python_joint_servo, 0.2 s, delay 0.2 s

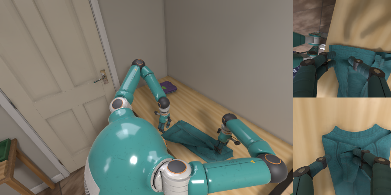R joints 101 55 -81 96 88 -79 -121, 521 -135 799, 0 0 -100, -100 -8 0, 50, tips 0 -34 145, 12 33 146, -12 33 146. L joints 132 69 -120 141 -96 57 108, 328 178 825, 0 1 -100, 97 25 0, 29, tips 0 23 146, 12 -22 147, -12 -22 147. Torso joints 405. Base. Camera -89 -435 1654, 36 72 -59, 84 -52 -12
right.servo_j([1.754, 0.953, -1.406, 1.674, 1.530, -1.372, -2.107])
right.gripper.move(0.050)
right.move_thumb(0.000, -0.034, 0.145)
right.move_index(0.012, 0.033, 0.146)
right.move_middle(-0.012, 0.033, 0.146)
left.servo_j([2.297, 1.209, -2.096, 2.464, -1.669, 0.986, 1.892])
left.gripper.move(0.029)
left.move_thumb(0.000, 0.023, 0.146)
left.move_index(0.012, -0.022, 0.147)
left.move_middle(-0.012, -0.022, 0.147)
torso.move(0.405)
base.move(0.000, 0.000, 0.000)

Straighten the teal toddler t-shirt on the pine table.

right.servo_j([1.728, 0.951, -1.416, 1.694, 1.503, -1.350, -2.093])
left.servo_j([2.251, 1.177, -2.120, 2.478, -1.747, 0.956, 1.977])
left.move_middle(-0.012, -0.023, 0.147)
